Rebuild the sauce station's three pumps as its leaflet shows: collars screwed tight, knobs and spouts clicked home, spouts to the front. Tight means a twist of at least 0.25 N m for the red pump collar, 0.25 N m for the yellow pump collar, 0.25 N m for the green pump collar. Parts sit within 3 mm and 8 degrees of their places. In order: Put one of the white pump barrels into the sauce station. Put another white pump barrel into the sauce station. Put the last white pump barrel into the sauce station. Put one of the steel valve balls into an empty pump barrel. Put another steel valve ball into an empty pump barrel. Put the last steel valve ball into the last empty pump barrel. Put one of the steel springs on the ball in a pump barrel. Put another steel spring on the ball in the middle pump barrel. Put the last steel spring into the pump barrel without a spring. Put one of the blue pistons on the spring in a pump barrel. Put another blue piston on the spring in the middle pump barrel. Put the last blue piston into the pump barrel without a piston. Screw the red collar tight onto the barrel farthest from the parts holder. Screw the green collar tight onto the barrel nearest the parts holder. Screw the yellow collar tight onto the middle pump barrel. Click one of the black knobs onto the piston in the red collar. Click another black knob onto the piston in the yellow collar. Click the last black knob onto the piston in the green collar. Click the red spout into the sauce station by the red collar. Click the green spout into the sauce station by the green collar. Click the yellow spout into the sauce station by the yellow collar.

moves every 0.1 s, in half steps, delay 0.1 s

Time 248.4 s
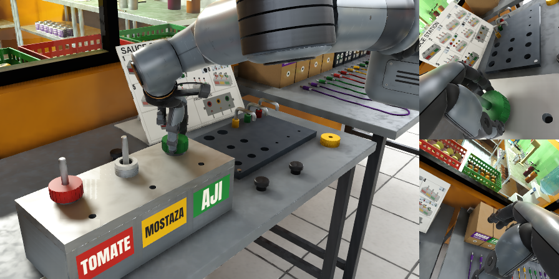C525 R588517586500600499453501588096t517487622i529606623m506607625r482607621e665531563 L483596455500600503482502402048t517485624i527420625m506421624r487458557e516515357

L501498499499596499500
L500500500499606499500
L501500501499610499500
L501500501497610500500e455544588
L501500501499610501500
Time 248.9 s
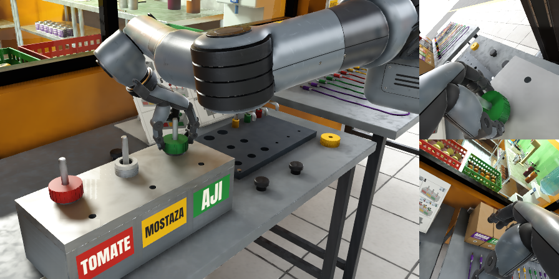C525 R587517586501600500453501588096t517487622i529606623m506607625r482607621e665531563 L482596455502600502410503456048t517485624i527421625m506421625r487458557e505533371

L501500501499598501500
L503500500497576500500e479506555
L503498500497548500500
L501498499499522501500t499483497m500507498r500499500
hold
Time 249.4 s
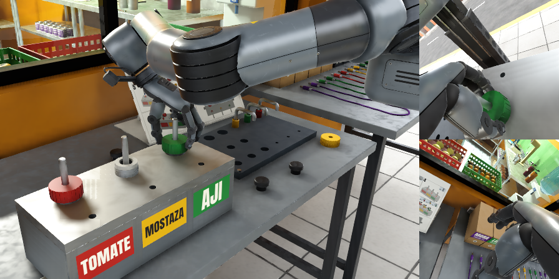C525 R587517586501600499453501588096t517487622i529606623m506607625r482607621e665531563 L482596455503600500403503523048t518486624i526421625m506421625r487458557e499536388

hold
hold
Lt500491499i500504499m500504499
L503498500500498500500t501500500i500499500m500501500
Lt500501500m500499500
L501500501500494500500t500501500i500498500m500498500
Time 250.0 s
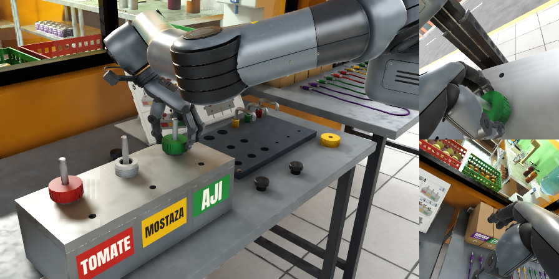C525 R588517586501600499453501588096t517487622i529606623m506607625r482607621e665531563 L483596455502600500403502523051t517488624i527420625m506421625r486457557e499536388

L500500500500478500500t500501500i500498500m500497500e503490486
L501500499500456500500t500502500i500497500m500497500
L501500499500426500500t500507500i501493500m500493500r500502504
L500500497500402500500t500508500r500502506
R500498497 L500498494500392500500t500505500r500502507
